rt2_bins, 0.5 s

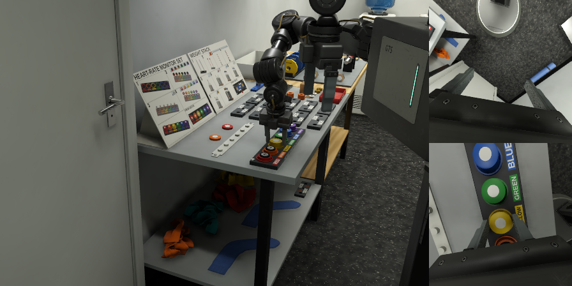R 294 -475 41, -13 -23 -97, -86 50 0, 50. L 371 110 384, 0 0 -100, 0 100 0, 110. Base. Camera 696 990 656, -11 -92 -39, -99 11 2

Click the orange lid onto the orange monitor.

0 134 129 144 130 128 128 116 128 128 128 128 128 128 0 128 128 128
